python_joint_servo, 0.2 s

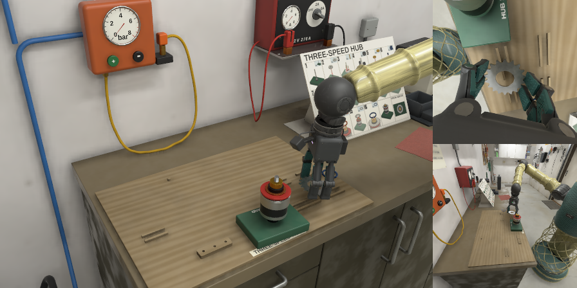R joints 145 63 32 130 -79 -69 14, 558 -330 75, 5 1 -100, 64 -76 3, 72. Torso joints 592. Camera 251 449 654, 53 -68 -51, -78 -62 1
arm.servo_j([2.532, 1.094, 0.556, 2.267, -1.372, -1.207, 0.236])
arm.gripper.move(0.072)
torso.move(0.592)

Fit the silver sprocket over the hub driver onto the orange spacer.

arm.servo_j([2.554, 1.022, 0.617, 2.240, -1.260, -1.248, 0.250])
arm.gripper.move(0.062)
torso.move(0.591)
